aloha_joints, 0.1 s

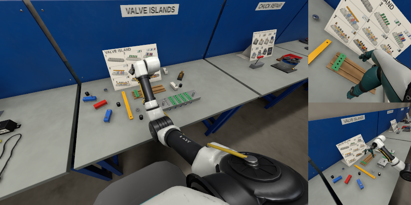R joints 47 -4 85 -5 -92 1, 636 -201 122, 0 0 -100, 100 -1 0, 96, tips 15 -10 124, 24 103 125, 6 103 126, -10 41 66, -21 39 60. Torso joints 332. Base. Head -23 46. Camera 89 -34 571, 61 -27 -74, -39 -92 2
[0.827, -0.077, 1.476, -0.081, -1.608, 0.012, 1.00, 0.015, -0.010, 0.124, 0.024, 0.103, 0.125, 0.006, 0.103, 0.126, -0.010, 0.041, 0.066, -0.021, 0.039, 0.060, 0.332, 0.000, 0.000, 0.000, -0.402, 0.795]

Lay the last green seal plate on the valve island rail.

[0.885, -0.158, 1.263, -0.165, -1.449, 0.054, 1.00, 0.015, -0.009, 0.125, 0.024, 0.104, 0.125, 0.006, 0.104, 0.125, -0.010, 0.040, 0.066, -0.021, 0.039, 0.060, 0.332, 0.000, 0.000, 0.000, -0.401, 0.795]
